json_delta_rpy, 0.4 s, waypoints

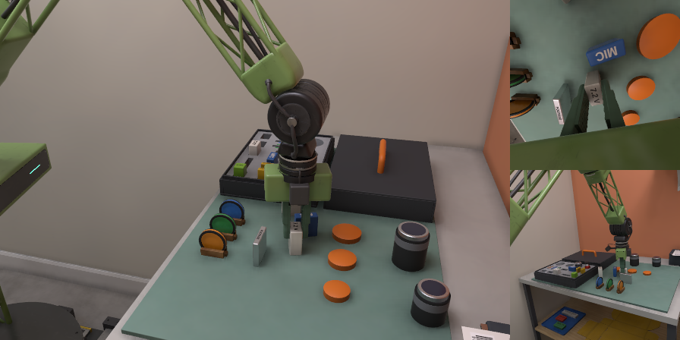R 861 -196 858, 0 0 -100, 100 8 0, 21. Base. Camera 834 -883 1332, -6 90 -44, 100 6 -1

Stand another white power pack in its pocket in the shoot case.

{"arm": {"position": {"x": -2.0, "y": 12.5, "z": 52.9}, "rotation": {"roll": 0.0, "pitch": 0.0, "yaw": -0.5}, "grip": 0.00}, "base": {"forward": 0.0, "left": -0.2, "turn_left": 0.0}}
